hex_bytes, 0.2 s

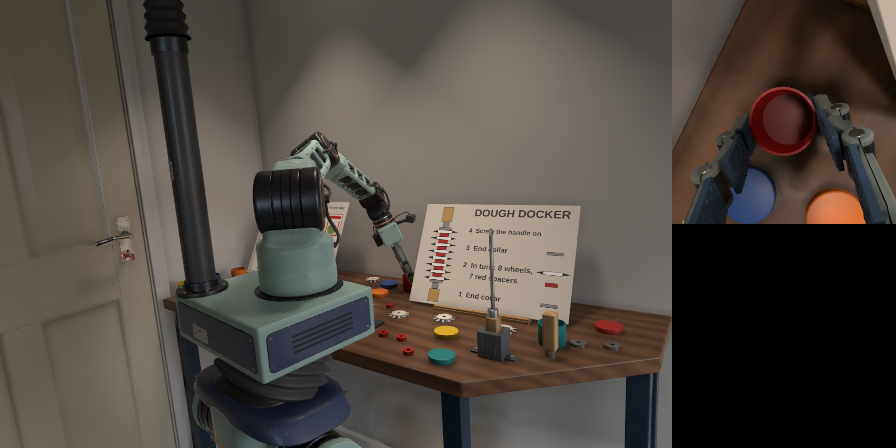R 196 420 1411, 37 93 2, 3 1 -100, 54. Base. Camera 472, -1 17 99, 100 8 0

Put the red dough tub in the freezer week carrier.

8228027AD800800800A63800800800
